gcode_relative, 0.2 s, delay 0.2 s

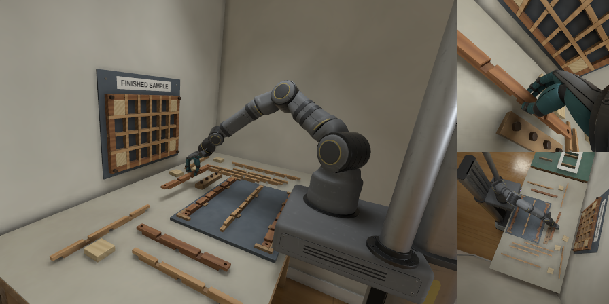R 619 -130 865, 1 0 -100, 99 -13 1, 17, tips 12 24 104, 20 54 106, 6 54 105. Base. Camera 101 663 1236, 39 -88 -27, -90 -43 9

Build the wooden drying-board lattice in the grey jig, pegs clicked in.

G91 G1 X-21.1 Y-14.5 Z-0.1 A0.0 B0.1 C-7.7 S2.4
